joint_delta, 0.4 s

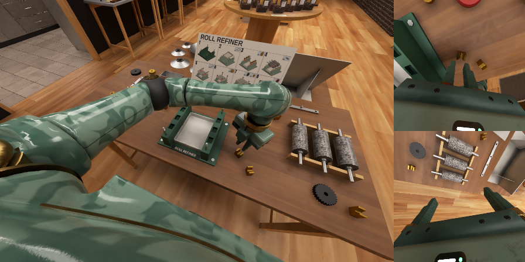R joints 132 65 -102 98 -119 109 -125, 524 -378 1146, 33 0 -94, 79 54 28, 110. L joints 81 8 -80 96 115 -123 94, 427 -28 906, 1 0 -100, -56 -83 -1, 19. Torso joints 294. Base. Camera 150 28 1319, 53 23 -82, 40 -92 0

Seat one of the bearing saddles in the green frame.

L495493498495490506505500 B500500500
